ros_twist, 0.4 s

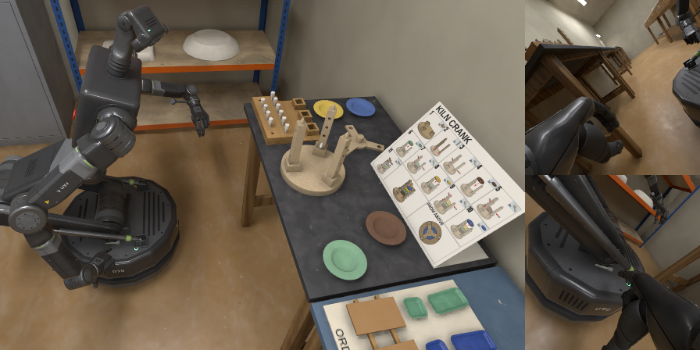R -40 -294 295, 0 14 -99, 43 90 13, 95, tips 6 -24 117, 25 131 110, 5 41 63, -10 41 60, -22 40 55. L 399 323 452, 12 -46 -88, -22 85 -47, 21, tips 15 -29 125, 23 -65 125, 6 -65 125, -10 -40 66, -21 -39 59. Base. Camera 305 -1085 1669, 21 65 -73, 97 -20 11

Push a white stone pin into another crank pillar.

right_twist: {linear: {x: 0.007, y: 0.038, z: -0.028}, angular: {x: 0.08, y: -0.01, z: 0.00}}
right_gripper: {position: 0.096}
right_thumb: {thumb_x: 0.000, thumb_y: 0.000, thumb_z: 0.000}
right_index: {index_x: 0.001, index_y: 0.006, index_z: -0.004}
right_middle: {middle_x: 0.000, middle_y: 0.000, middle_z: 0.000}
right_ring: {ring_x: 0.000, ring_y: 0.000, ring_z: 0.000}
right_little: {little_x: 0.000, little_y: 0.000, little_z: 0.000}
left_twist: {linear: {x: 0.000, y: 0.000, z: 0.000}, angular: {x: 0.00, y: 0.00, z: 0.00}}
left_gripper: {position: 0.021}
left_thumb: {thumb_x: 0.000, thumb_y: 0.000, thumb_z: 0.000}
left_index: {index_x: 0.000, index_y: 0.000, index_z: 0.000}
left_middle: {middle_x: 0.000, middle_y: 0.000, middle_z: 0.000}
left_ring: {ring_x: 0.000, ring_y: 0.000, ring_z: 0.000}
left_little: {little_x: 0.000, little_y: 0.000, little_z: 0.000}
cmd_vel: {linear: {x: 0.000, y: 0.000}, angular: {z: 0.000}}
